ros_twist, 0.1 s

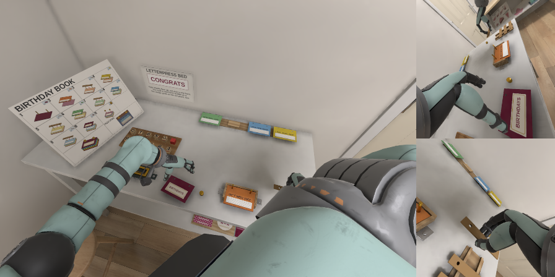R 90 -462 886, 1 -1 -100, 56 -83 1, 14, tips 13 27 105, 18 54 105, 4 54 106. L 379 -193 904, 0 0 -100, 34 94 0, 81, tips 13 10 103, 18 -89 104, 3 -90 105. Base. Head -40 49. Camera 61 -53 1500, 49 -42 -76, -64 -77 1

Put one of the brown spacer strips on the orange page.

right_twist: {linear: {x: 0.244, y: 0.130, z: 0.005}, angular: {x: 0.00, y: 0.00, z: 0.00}}
right_gripper: {position: 0.000}
right_thumb: {thumb_x: 0.000, thumb_y: 0.000, thumb_z: 0.000}
right_index: {index_x: 0.000, index_y: 0.000, index_z: 0.000}
right_middle: {middle_x: 0.000, middle_y: 0.000, middle_z: 0.000}
left_twist: {linear: {x: 0.003, y: 0.000, z: -0.001}, angular: {x: 0.00, y: 0.00, z: 0.00}}
left_gripper: {position: 0.081}
left_thumb: {thumb_x: 0.000, thumb_y: 0.000, thumb_z: 0.000}
left_index: {index_x: 0.000, index_y: 0.000, index_z: 0.000}
left_middle: {middle_x: 0.000, middle_y: 0.000, middle_z: 0.000}
cmd_vel: {linear: {x: 0.000, y: 0.000}, angular: {z: 0.00}}
head: {pan: 0.00, tilt: 0.00}
